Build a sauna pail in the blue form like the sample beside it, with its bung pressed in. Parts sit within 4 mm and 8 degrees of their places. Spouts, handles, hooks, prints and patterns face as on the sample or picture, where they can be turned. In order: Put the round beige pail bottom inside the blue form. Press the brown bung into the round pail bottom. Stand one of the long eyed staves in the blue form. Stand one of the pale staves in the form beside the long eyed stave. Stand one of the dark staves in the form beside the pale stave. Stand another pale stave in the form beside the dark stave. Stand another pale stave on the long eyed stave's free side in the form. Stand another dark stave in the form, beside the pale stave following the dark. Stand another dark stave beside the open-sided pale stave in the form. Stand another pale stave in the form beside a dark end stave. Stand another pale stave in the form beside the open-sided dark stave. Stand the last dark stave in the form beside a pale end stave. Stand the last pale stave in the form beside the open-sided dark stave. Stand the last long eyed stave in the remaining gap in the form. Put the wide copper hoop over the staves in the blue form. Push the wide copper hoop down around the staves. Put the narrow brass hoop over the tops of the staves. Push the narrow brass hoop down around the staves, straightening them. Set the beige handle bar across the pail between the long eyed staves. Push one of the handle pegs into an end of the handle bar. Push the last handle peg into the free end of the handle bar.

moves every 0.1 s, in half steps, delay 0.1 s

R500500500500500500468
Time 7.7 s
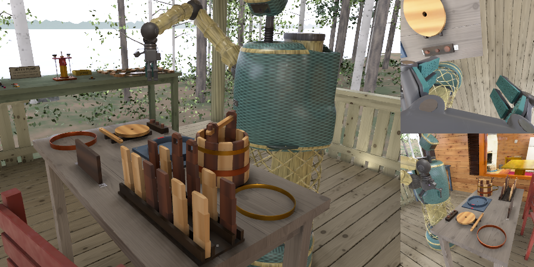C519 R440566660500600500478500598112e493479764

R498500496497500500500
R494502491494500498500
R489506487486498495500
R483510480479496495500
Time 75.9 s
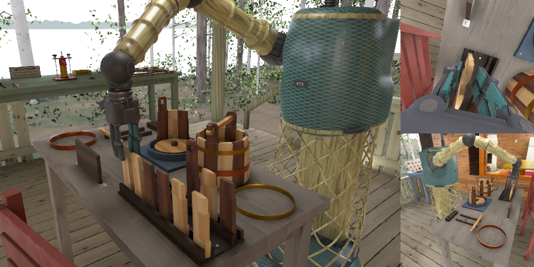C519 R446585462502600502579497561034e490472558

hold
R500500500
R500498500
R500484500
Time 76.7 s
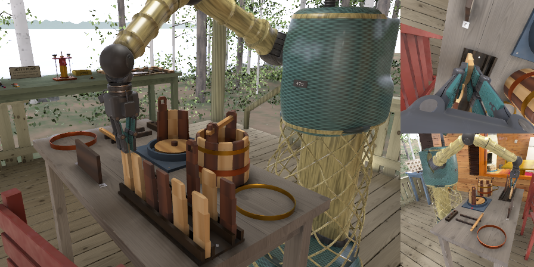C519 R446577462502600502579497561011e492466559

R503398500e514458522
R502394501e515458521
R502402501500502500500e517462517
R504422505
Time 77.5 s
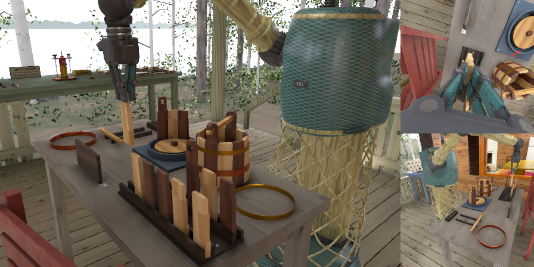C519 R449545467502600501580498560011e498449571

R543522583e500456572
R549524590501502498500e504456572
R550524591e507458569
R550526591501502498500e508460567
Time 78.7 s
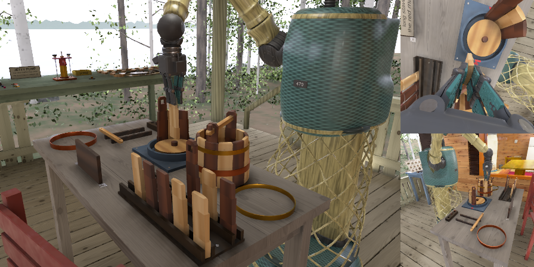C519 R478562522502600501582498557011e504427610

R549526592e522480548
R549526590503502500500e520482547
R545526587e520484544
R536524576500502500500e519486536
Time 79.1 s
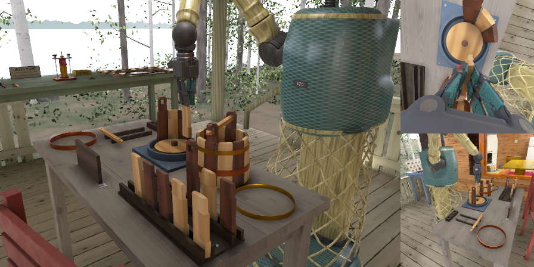C519 R489567542502600501583497556011e509422621

R526522563e513490527
R510522547e504498515
R498518530
R495510514
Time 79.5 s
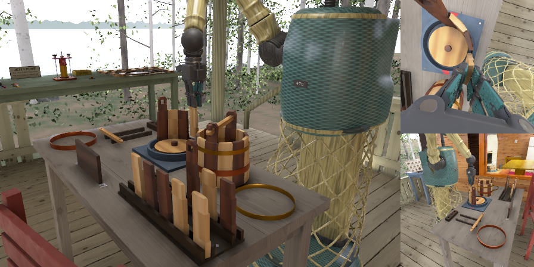C519 R494572556502600501584498555011e512420627

R498502503
hold
hold
hold
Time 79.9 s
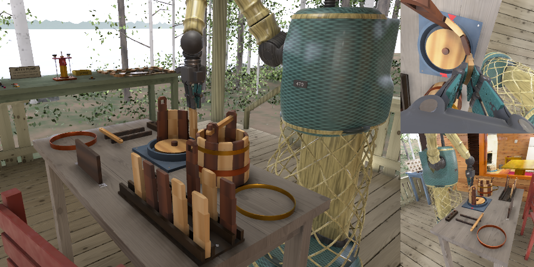C519 R494574558502600501584497555011e512421628

hold
R498500499
hold
hold
hold
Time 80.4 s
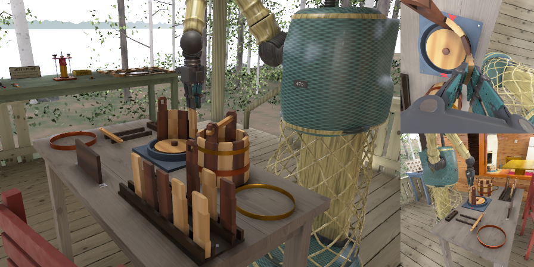C519 R493574558502600501584497555011e511421628

R496516502501496498500
R494534505501492498500
R492540504501490498500e470522483
R495536504500492500500
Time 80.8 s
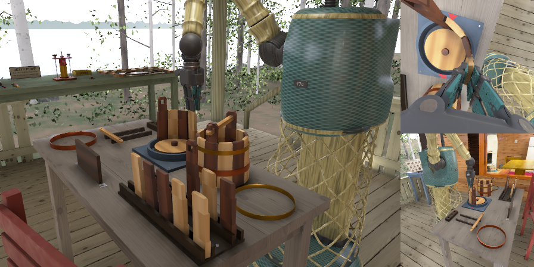C519 R492579559503600502581496558011e507424625

R498528503
R500520500500496500500
R501510498
hold
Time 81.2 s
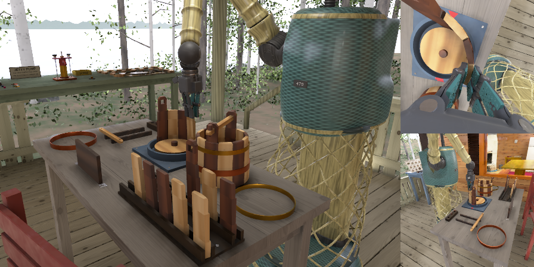C519 R492584559503600502579496561011e505426622

hold
R500500500
R500500500500500500523
hold
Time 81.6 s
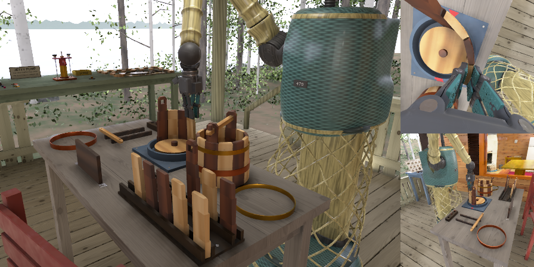C519 R492584559503600502579496561011e505426622

hold
hold
R500498500
R500484500
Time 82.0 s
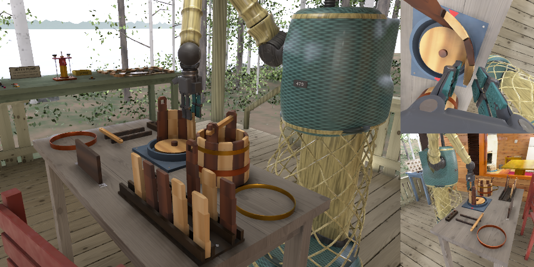C519 R492584559503600502579496561034e505426622

R500468500e512490531
R501448498e520484547
R501436496e524482552
R494446481e515488531
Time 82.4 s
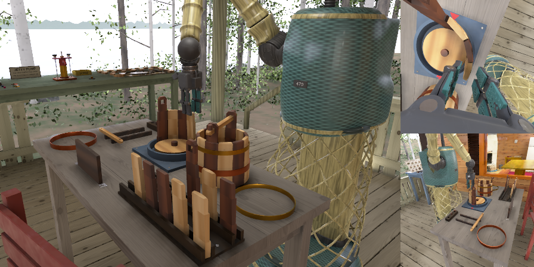C519 R492576559503600502579496561034e509423631

R488466462e501498498
R477486436e487510463
R471498414500500500500e475518440
R467504402e470524426
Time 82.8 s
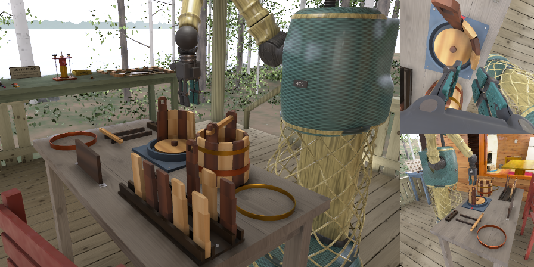C519 R488570549503600502579496561034e507424624

R465506395e472528420
R463506394e473530421
R463504394e476532424
R463504394e479534423
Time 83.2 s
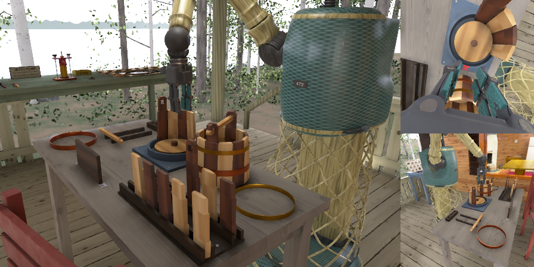C519 R481571530503600503579496561034e502429611

R463504394e481538424
R464504393e482540423
R463506394e484542424
R462506393e486544423
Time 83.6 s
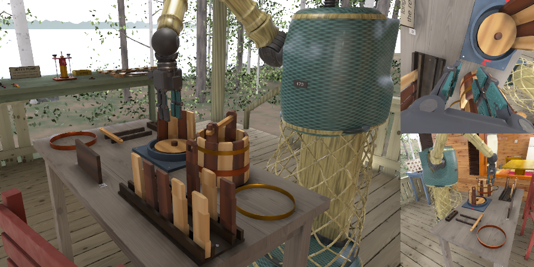C519 R472571504504600503579496561034e497440590

R463504394e491548424
R463504394e493550425
R462504396498500503500e494554424
R462504393e496558423
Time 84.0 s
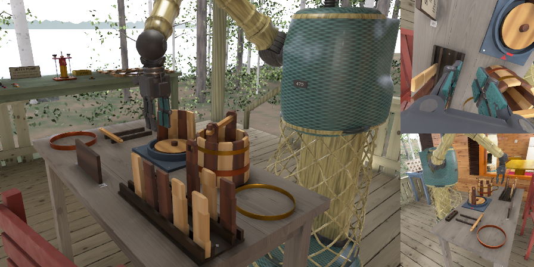C519 R464572481503600503579496561034e495451573

R464506397
R466506404
R471504417
R478502439
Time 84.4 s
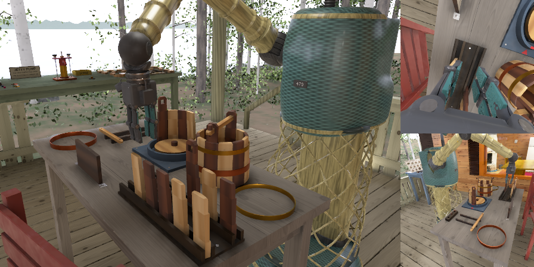C519 R457573460503600502579496561034e496464557

R484502461e500532473
R490500480
hold
R500498500
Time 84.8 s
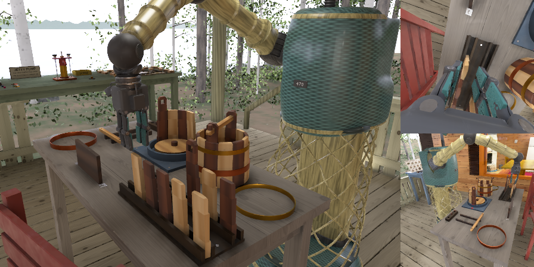C519 R454574452503600502579497561034e496469553

hold
hold
hold
R500512500
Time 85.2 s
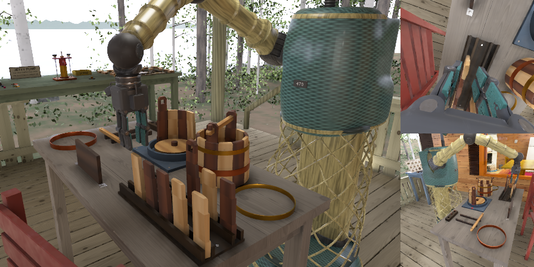C519 R454574452502600502579497561034e496469553

R500526500
R500540500
R500546500
R503540500
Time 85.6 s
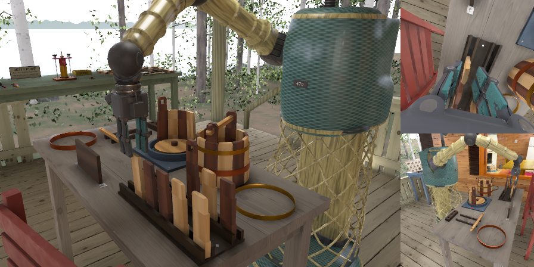C519 R454581452502600502579497561034e495472551

R503526500500502500500
R500512500
hold
hold
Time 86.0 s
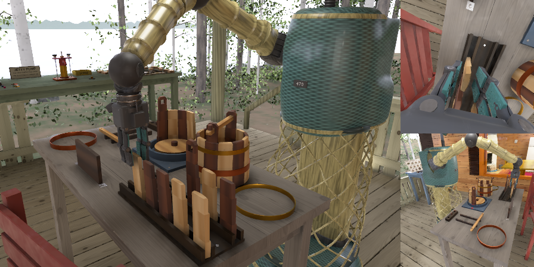C519 R454585452502600502579497561034e495474550

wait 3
R503498500
hold
hold
R502500501
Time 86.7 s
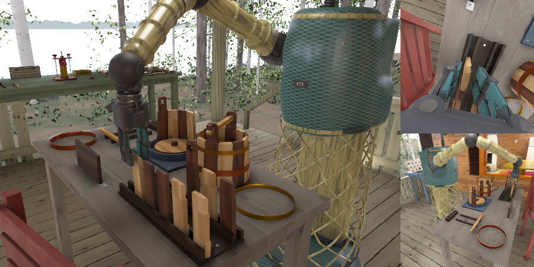C519 R454585452502600502579497561034e495474550

hold
R500500500500500500466
hold
hold
hold
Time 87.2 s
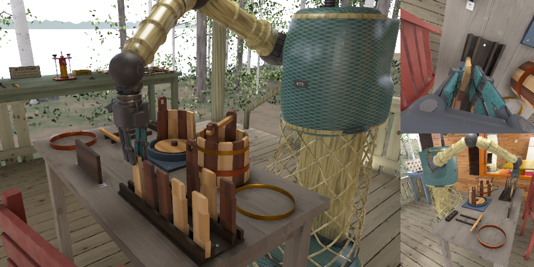C519 R454585452502600502579497561011e495474550

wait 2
R500496500
R500484500e496496509
R500468500
R500448503500498500500
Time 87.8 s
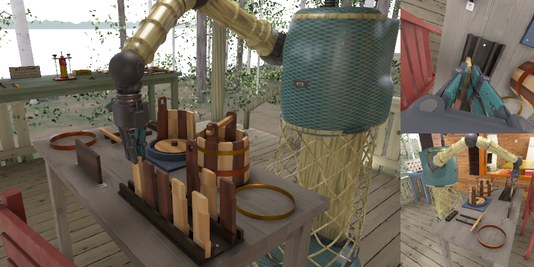C519 R454583452502600502579497561011e494472552

R501438506500496500500
R502448514500492500500
R501470526500484500500
R499486539500474500500
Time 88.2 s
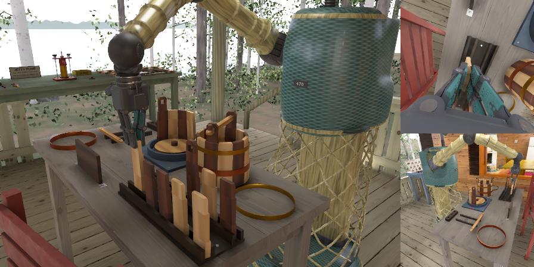C519 R454573454502600502577497563011e496467554

R501494550500468500500e478480551
R500498557500464500500
R499498559501462498500
R499500559501462498500
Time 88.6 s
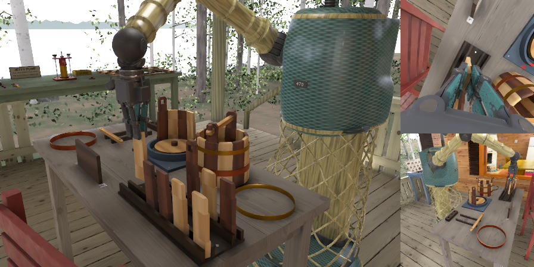C519 R454571465501600502558498581011e491461567

R501498560501462498500
R501498560500462500500
R501498560500462500500e478490561
R499498559500462500500e477494562
